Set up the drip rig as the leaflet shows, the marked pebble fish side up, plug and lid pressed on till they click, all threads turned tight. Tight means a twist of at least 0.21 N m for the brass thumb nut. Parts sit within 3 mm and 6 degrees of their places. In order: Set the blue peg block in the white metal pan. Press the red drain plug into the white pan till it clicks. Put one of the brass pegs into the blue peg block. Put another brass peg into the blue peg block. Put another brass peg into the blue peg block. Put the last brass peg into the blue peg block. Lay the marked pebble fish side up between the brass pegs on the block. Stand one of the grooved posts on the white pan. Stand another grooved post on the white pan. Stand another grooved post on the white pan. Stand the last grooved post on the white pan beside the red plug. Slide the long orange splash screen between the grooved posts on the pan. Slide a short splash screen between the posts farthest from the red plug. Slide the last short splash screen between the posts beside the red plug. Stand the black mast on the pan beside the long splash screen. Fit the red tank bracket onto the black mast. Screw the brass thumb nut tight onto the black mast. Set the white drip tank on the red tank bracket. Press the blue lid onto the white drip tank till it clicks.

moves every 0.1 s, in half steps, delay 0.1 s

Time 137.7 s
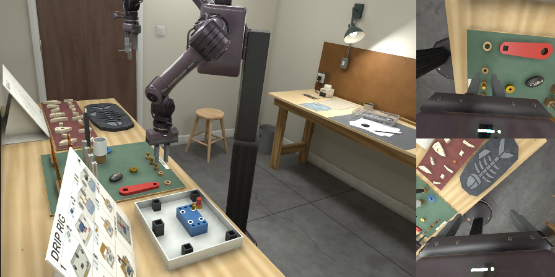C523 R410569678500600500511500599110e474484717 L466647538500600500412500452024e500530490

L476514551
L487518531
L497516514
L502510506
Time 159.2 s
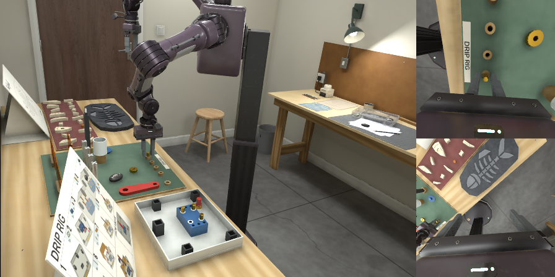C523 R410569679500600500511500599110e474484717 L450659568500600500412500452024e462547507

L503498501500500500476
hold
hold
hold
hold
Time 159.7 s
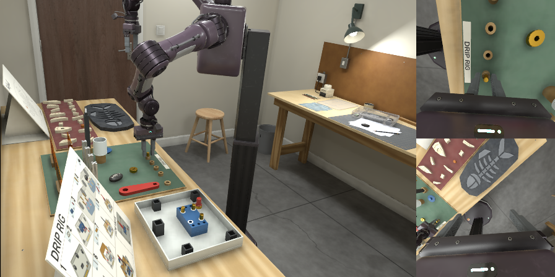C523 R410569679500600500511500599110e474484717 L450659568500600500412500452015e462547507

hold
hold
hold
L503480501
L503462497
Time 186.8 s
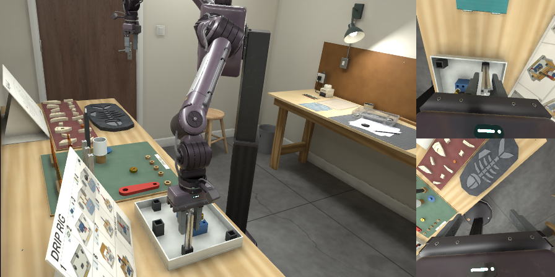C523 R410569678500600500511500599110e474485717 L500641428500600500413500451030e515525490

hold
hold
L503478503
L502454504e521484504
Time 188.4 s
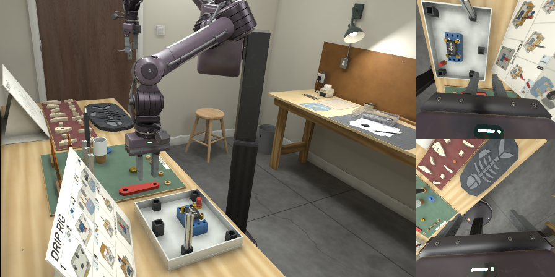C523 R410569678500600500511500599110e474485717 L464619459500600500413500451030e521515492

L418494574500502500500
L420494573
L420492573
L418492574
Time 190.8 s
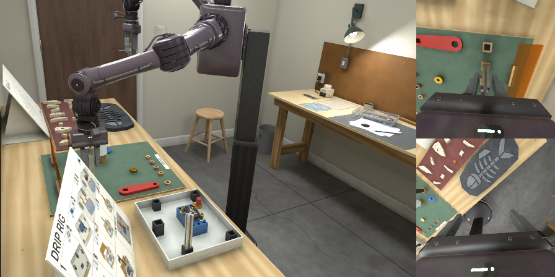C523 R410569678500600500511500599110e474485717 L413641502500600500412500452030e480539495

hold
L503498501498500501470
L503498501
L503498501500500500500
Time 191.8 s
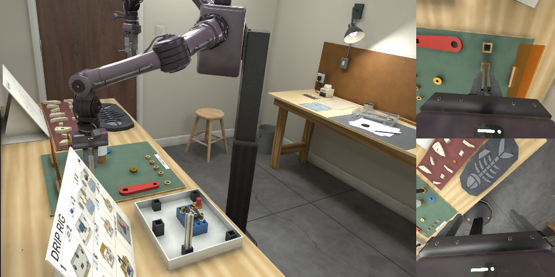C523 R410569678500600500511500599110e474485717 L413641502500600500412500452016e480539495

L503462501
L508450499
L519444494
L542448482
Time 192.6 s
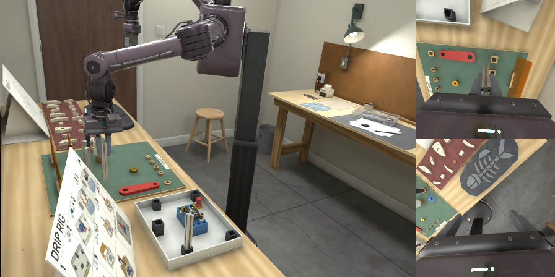C523 R410569678500600500511500599110e474485717 L432625493500600499412499452016e500526490

L594492456
L595494458
L597494457e567464511
L597494457
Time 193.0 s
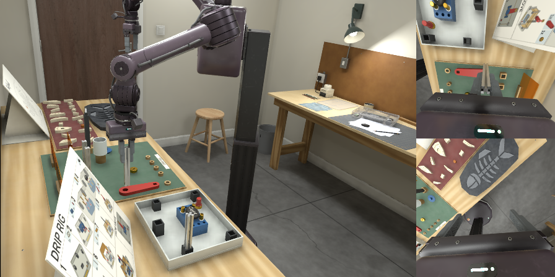C523 R410569678500600500511500599110e474485717 L452624483500600500412500452016e517516491

L596496455500498500500
L596496455
L596494455
L595494458e546476522
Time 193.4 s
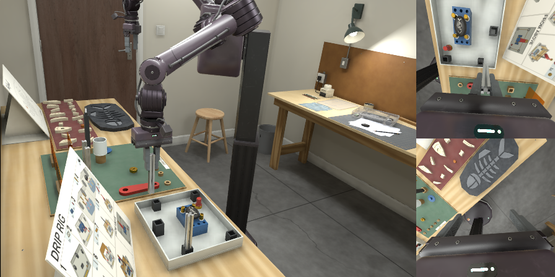C523 R410569678500600500511500599110e474485717 L473623473500600500413500451016e529508496

L595494458e542480522
L594494456e533480521
L596494455e528482521
L596494455e525486518
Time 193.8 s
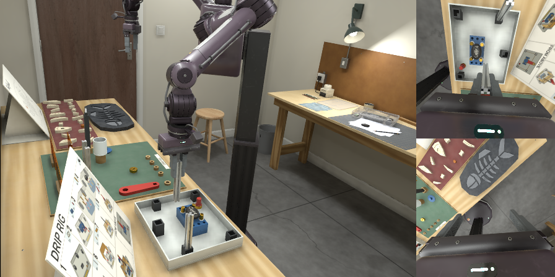C523 R410569678500600500511500599110e474485717 L494622463500600500413500451016e538504501

L597496457e521490515
L596496455
L594498456
L593506459
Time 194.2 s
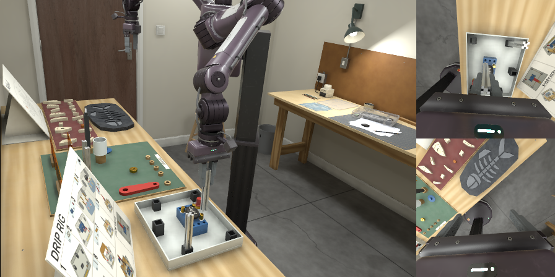C523 R410569678500600500511500599110e474485717 L515622453500600500413500451016e542502504

L588516461
L567526469
L544534481
L522530491
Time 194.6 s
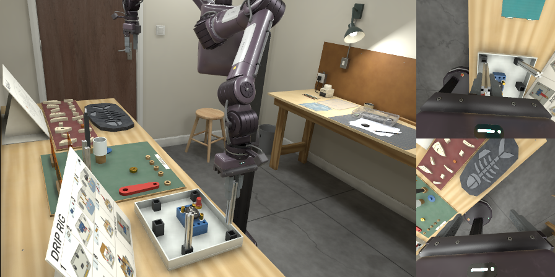C523 R410569678500600500511500599110e474485717 L530628446500600500413500451016e542506502

L508522499
L503510501
hold
hold
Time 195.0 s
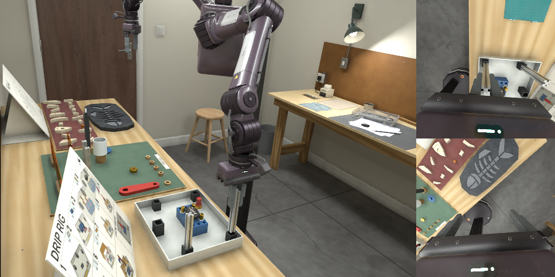C523 R410569678500600500511500599110e474485717 L530631445500600500413500451016e541508501

hold
hold
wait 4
L503498503
L503500503
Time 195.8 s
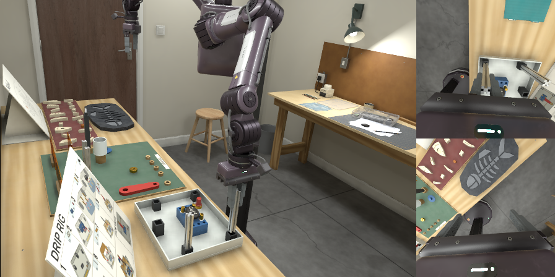C523 R410569678500600500511500599110e474485717 L530631446500600500413500451016e541508501

L503502503
L503504501
L503506501
L503506501
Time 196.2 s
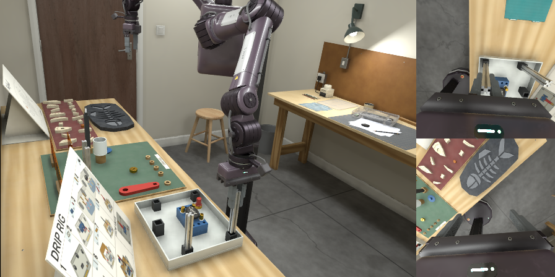C523 R410569678500600500511500599110e474485717 L531632446500600500413500451016e541509501

L503504501
L503504501
L503506503
L503506503
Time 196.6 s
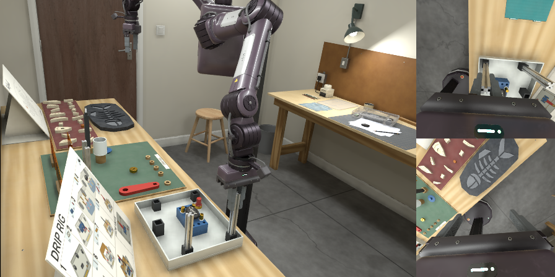C523 R410569678500600500511500599110e474485717 L531634446500600500413500451016e541510501

L501504502
hold
hold
hold
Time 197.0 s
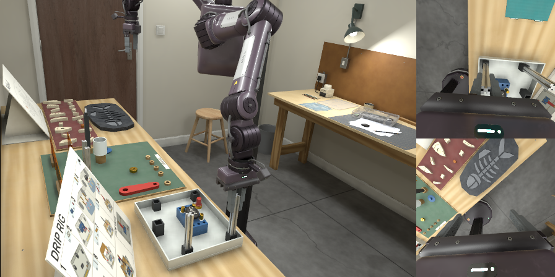C523 R410569678500600500511500599110e474485717 L530635446500600500413500451016e541511500

L503514503
L503528501
L501526502
L501518502500500500514
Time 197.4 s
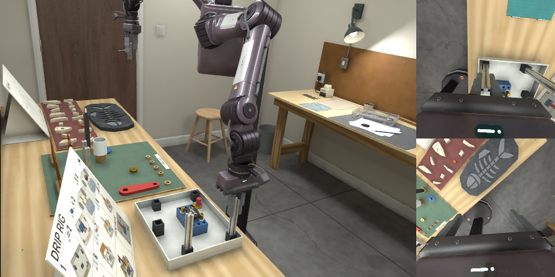C523 R410569678500600500511500599110e474485717 L531639446500600499413500451016e540514499

hold
hold
L503500501
hold
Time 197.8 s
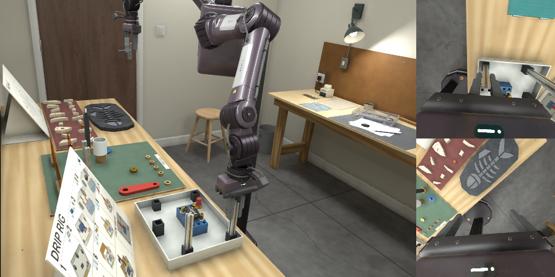C523 R410569679500600500511500599110e474485717 L530641446500600499413500451030e540515499

hold
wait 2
L503478503
L502456504e512474512
L498440505
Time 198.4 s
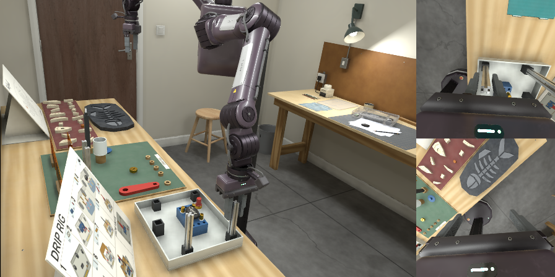C523 R410569678500600500511500599110e474485717 L531638446500600499413500451030e541512500

L490434508
L471438519
L449450533
L429466543
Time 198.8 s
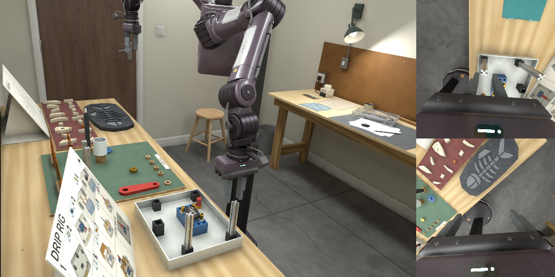C523 R410569679500600500511500599110e474485717 L525624448500600499413500451030e542503504

L417478550
L411488552e495496498
L411492552e490504491
L410494553e484508487
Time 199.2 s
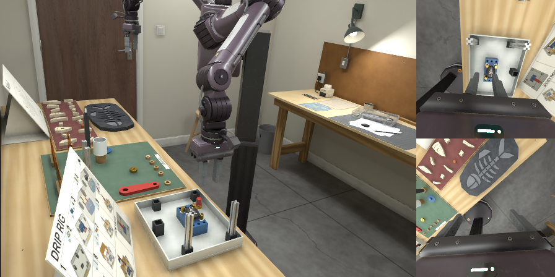C523 R410569678500600500511500599110e474484717 L507620459500600499413500451030e541500504

L410496553e478512483
L410496555e472516479
L410494555e467516477
L410494553e463522474
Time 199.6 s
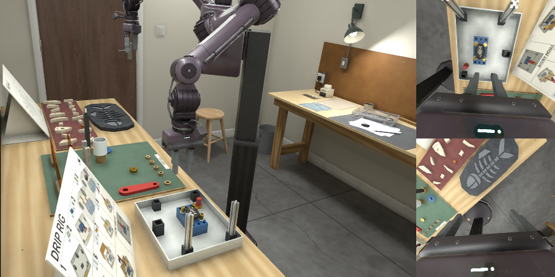C523 R410569678500600500511500599110e474484717 L486619470500600499413500451030e536503501

L411496552e461528473
L412496554
L410496555
L410494553
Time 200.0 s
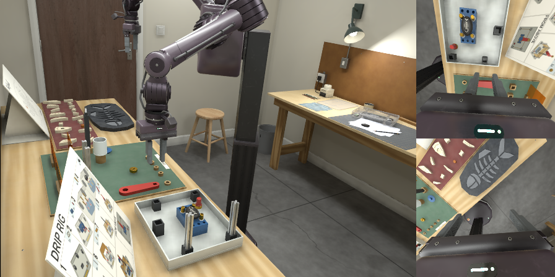C523 R410569678500600500511500599110e474485717 L466619482500600499413500451030e526509495

L411494552500502500500
L412494554
L412496554
L411496552
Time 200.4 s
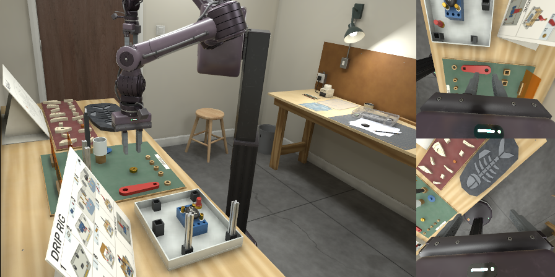C523 R410569678500600500511500599110e474484717 L445618493500600499412500452030e510518490

L411494552
L410494555
L410498555
L414504554
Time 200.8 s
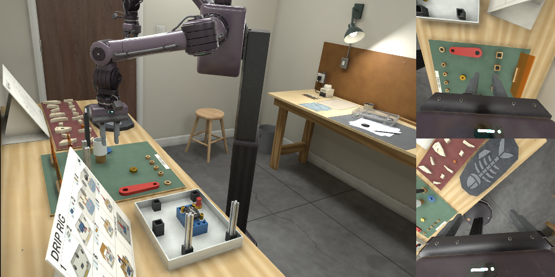C523 R410569678500600500511500599110e474484717 L425617505500600500412500452030e492530491

L419512549
L436522540
L456530529e447524524
L478528516
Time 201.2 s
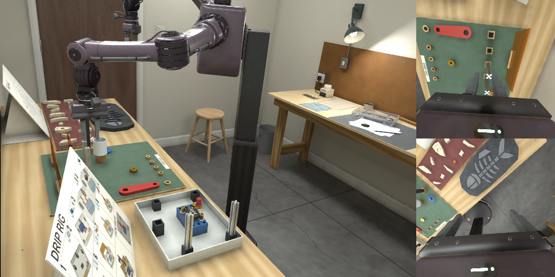C523 R410569679500600500511500599110e474484717 L408621514501600500412500452030e477539497

L493518505
L503510501
hold
hold
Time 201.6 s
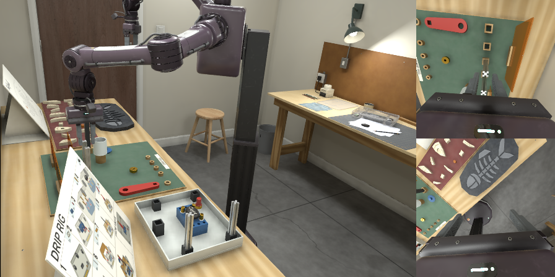C523 R410569678500600500511500599110e474484717 L406625515500600499412500452030e475540497

hold
L502520504
L503542503
L504556500
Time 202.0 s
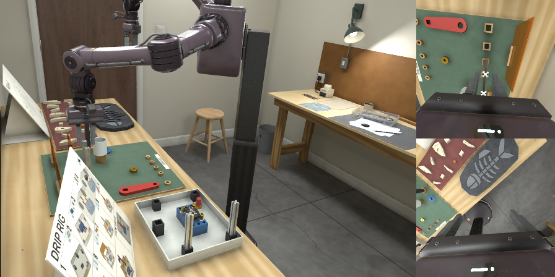C523 R410569679500600500511500599110e474484717 L406629516500600500412500452030e475541498

L502558499
L503546501
L503528501
L503512503
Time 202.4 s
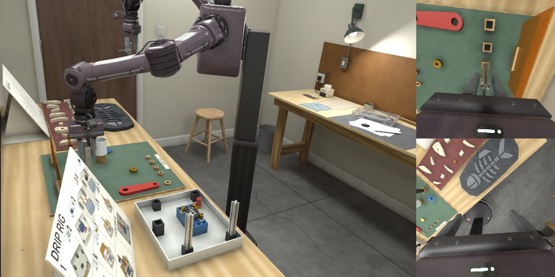C523 R410569678500600500511500599110e474484717 L406640515500600499412500452030e473545499

L503502503
hold
L503498501501500502470
hold
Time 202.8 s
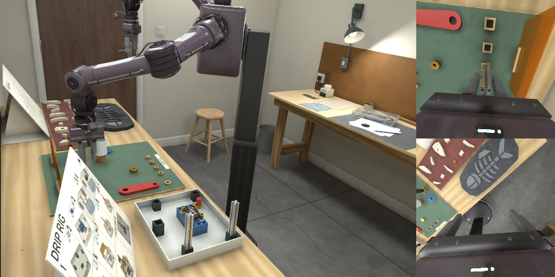C523 R410569679500600500511500599110e474484717 L406641515500600500412500452030e474545499

hold
hold
hold
hold
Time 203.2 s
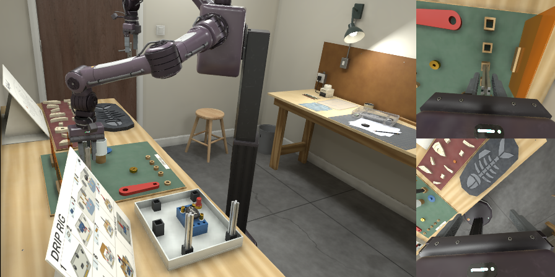C523 R410569678500600500511500599110e474484717 L406641515500600500412500452016e474545499

hold
hold
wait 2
L503480503
L503464503
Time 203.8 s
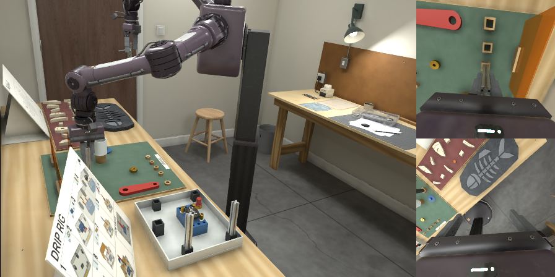C523 R410569678500600500511500599110e474484717 L406640515499600500412499452016e474544499

L510454498
L522454491
L545462477
L568474465
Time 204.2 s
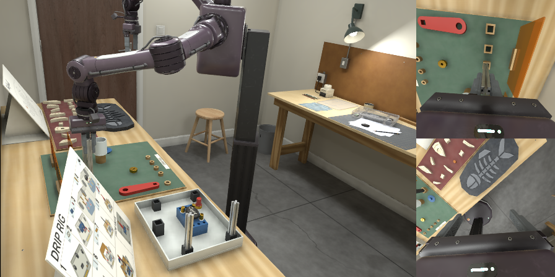C523 R410569679500600500511500599110e474484717 L411631513499600500412499452016e480539495

L585484455
L593488452
L593490452
L593492452
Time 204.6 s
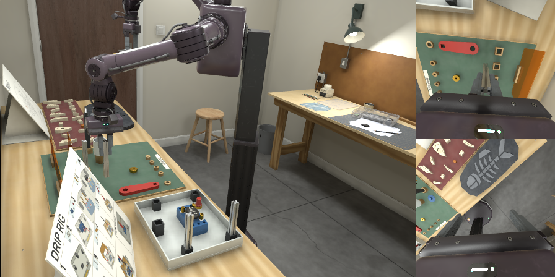C523 R411569678500600500511500599110e474484717 L430629502499600500412499452016e497528490

L592492450
L592492450e562450504
L593492452500498500500e562454509
L593492452e557458513
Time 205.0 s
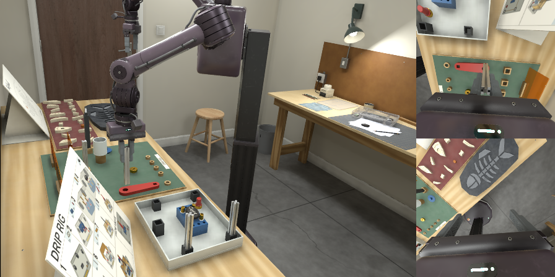C523 R410569679500600500511500599110e474484717 L450627491499600500413499451016e512515491

L592492450
L587496455
L573506463499500498500
L552514474
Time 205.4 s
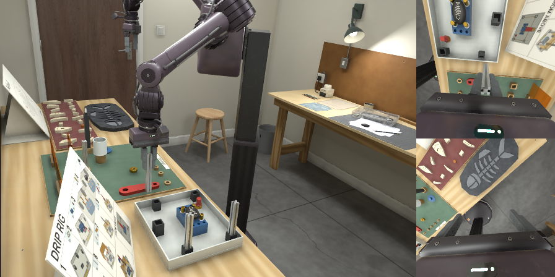C523 R411569678500600500511500599110e474484717 L468627481500600500413500451016e522507495

L529518486
L511518495
L504512500
hold
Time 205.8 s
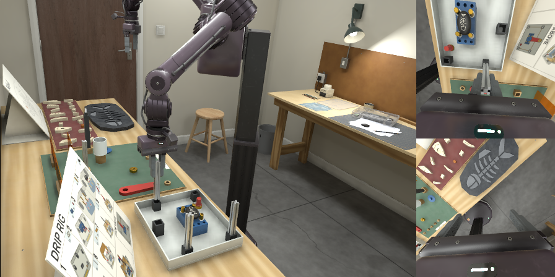C523 R410569678500600500511500599110e474485717 L472631479500600500413500451016e522507495

hold
hold
hold
hold
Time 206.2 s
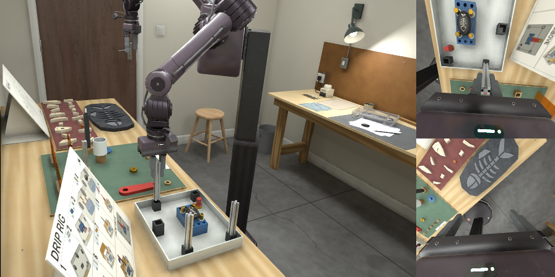C523 R410569679500600500511500599110e474484717 L472631479500600500413500451016e522507495

hold
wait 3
L501498502
L501500502
L501502502
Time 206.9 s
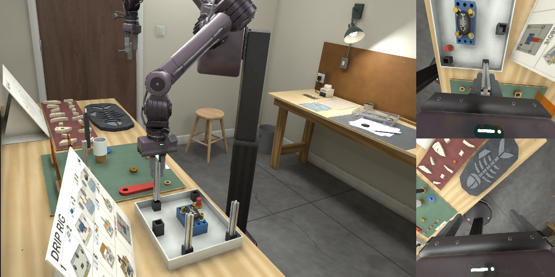C523 R410569678500600500511500599110e474484717 L472631479500600500413500451016e521507494

L503504501
L503506501
L503508501
L503510501
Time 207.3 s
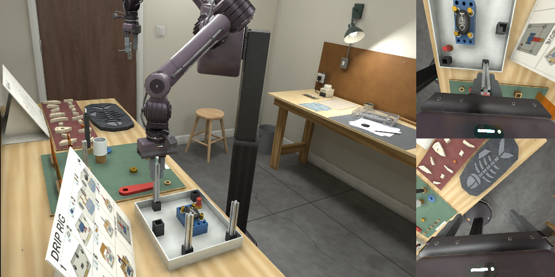C523 R410569678500600500511500599110e474484717 L472633479500600500413500451016e521508494

L503508501
hold
hold
hold
L502514504
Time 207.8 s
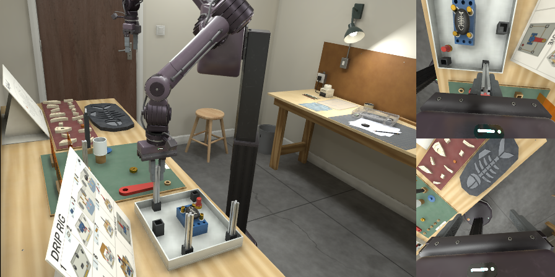C523 R410569678500600500511500599110e474484717 L472635479500600500413500451016e520509494

L502528504
L501528502
L503520501501500502514
L503510501
